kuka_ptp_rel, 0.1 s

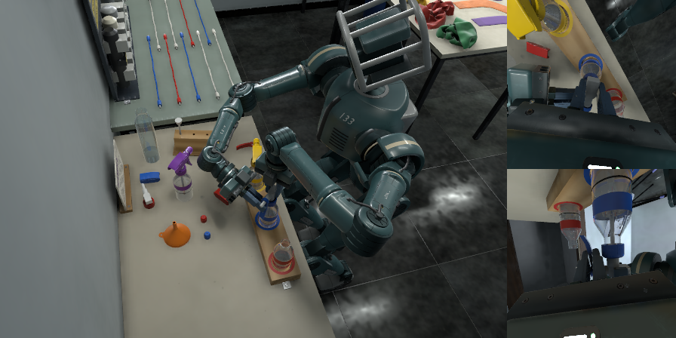R joints 76 3 -80 65 -38 71 -89, 394 177 157, -60 73 -33, -73 -66 -15, 6. L joints 117 45 -99 122 -69 89 116, 358 150 186, 1 0 -100, -66 75 -1, 20. Torso joints 275. Base. Camera 625 754 1087, -20 -60 -78, -96 27 4

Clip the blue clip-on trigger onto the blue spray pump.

R: PTP_REL {A1 0.00, A2 -0.24, A3 -0.01, A4 -0.45, A5 0.08, A6 -0.12, A7 0.37}
R: GRIP(0.2)
L: PTP_REL {A1 -0.18, A2 0.32, A3 0.25, A4 0.23, A5 0.24, A6 -0.42, A7 -0.23}
L: GRIP(0.3)
